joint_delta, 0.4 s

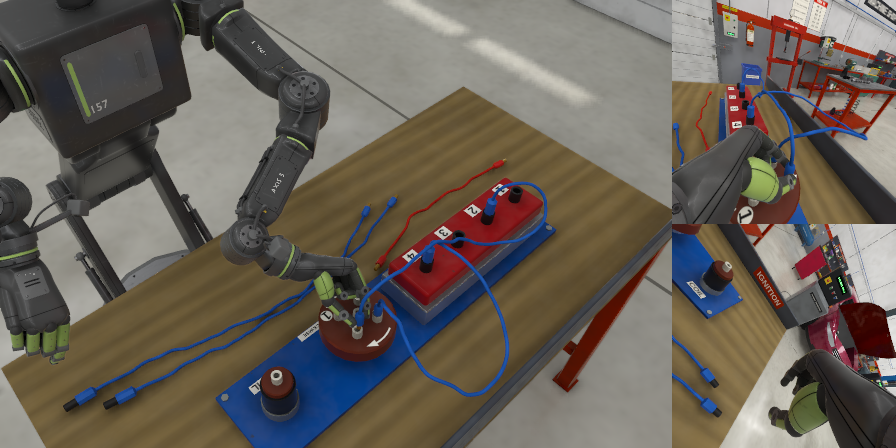R joints 97 73 -95 130 52 -84 52, 433 -333 222, 0 -34 -94, 100 2 -1, 19, tips 15 23 124, 15 71 125, 7 43 74, -10 40 66, -21 39 59. L joints 78 6 -96 67 24 -95 166, 667 72 157, 75 -6 -66, -12 -99 -4, 2, tips 16 -35 124, 16 -60 126, 7 -45 62, -10 -44 55, -22 -42 50. Torso joints 441. Base. Camera 1041 -313 1004, -49 44 -76, 67 75 0

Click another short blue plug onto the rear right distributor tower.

R500500500500500500500501t500499500i500500500m500500500r500500500l500500500 L477487517482462482467498t500486496i502515495m500500501r500500500l500500500 B500500500
